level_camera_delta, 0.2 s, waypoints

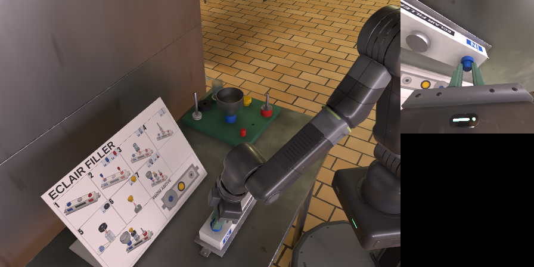R -10 745 483, -32 95 -2, 5 0 -100, 19. Camera 1668, -5 67 74, 100 7 0

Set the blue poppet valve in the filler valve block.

R500500500500501499516
